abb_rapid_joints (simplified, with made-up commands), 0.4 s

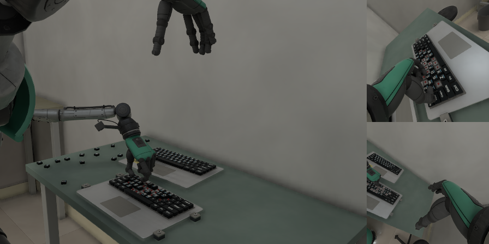R joints 10 123 29 115 113 -72 39, 418 -265 454, 0 0 -100, 100 0 0, 96, tips 15 -12 123, 21 106 124, 4 106 125, -13 107 122, -28 104 102. L joints 58 22 -56 70 82 -72 -56, 526 31 25, -4 3 -100, -2 100 3, 23, tips 16 -20 107, 17 -72 108, 7 -44 72, -10 -40 63, -22 -40 57. Torso joints 269. Base. Camera -89 -810 500, 67 69 -26, 72 -69 2
T_ROB_R: MoveAbsJ [10.3,123.3,29.3,115.1,113.0,-72.1,38.8], v10, fine, tool0;
T_ROB_R: g_MoveTo 96.0;
T_ROB_R: Set_thumb [14.9,-12.0,123.1];
T_ROB_R: Set_index [21.1,105.6,124.2];
T_ROB_R: Set_middle [3.9,106.3,125.3];
T_ROB_R: Set_ring [-12.6,106.7,121.6];
T_ROB_R: Set_little [-28.1,104.4,102.2];
T_ROB_L: MoveAbsJ [57.6,22.0,-56.2,69.9,81.6,-72.4,-55.6], v10, fine, tool0;
T_ROB_L: g_MoveTo 22.7;
T_ROB_L: Set_thumb [16.4,-20.0,107.1];
T_ROB_L: Set_index [16.6,-71.8,107.8];
T_ROB_L: Set_middle [6.5,-43.6,71.6];
T_ROB_L: Set_ring [-9.6,-40.4,63.3];
T_ROB_L: Set_little [-21.9,-40.0,57.1];
Set_torso [268.8];
Set_base [0.0,0.0,0.0];

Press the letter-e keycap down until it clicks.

T_ROB_L: MoveAbsJ [58.6,22.3,-56.4,68.7,81.8,-74.8,-55.5], v40, fine, tool0;
T_ROB_L: g_MoveTo 29.3;
T_ROB_L: Set_thumb [15.7,-16.3,107.6];
T_ROB_L: Set_index [16.2,-77.3,107.7];
T_ROB_L: Set_middle [6.5,-43.6,74.2];
T_ROB_L: Set_ring [-9.5,-40.4,65.1];
T_ROB_L: Set_little [-21.0,-39.0,59.4];
